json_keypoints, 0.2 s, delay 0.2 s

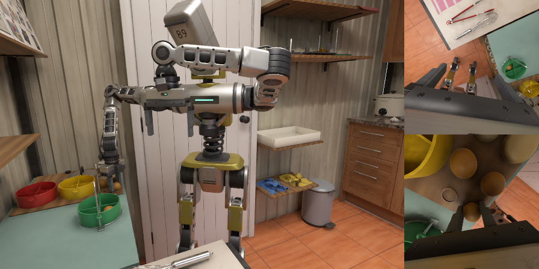R 142 -434 27, 0 0 -100, -99 13 0, 36. L 402 -31 364, 0 0 -100, 0 -100 0, 110. Base. Camera 983 212 503, -94 -24 -23, -24 97 -3
{"right": {"points": [142.3, -434.2, 147.5, 170.1, -438.1, 27.5, 114.7, -430.7, 27.4]}, "left": {"points": [402.5, -31.0, 483.9, 402.5, -96.0, 363.9, 402.5, 34.0, 363.9]}, "base": [0.0, 0.0, 0.000]}

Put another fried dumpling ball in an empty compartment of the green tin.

{"right": {"points": [143.9, -434.3, 219.9, 171.3, -438.2, 99.9, 116.6, -430.9, 99.9]}}
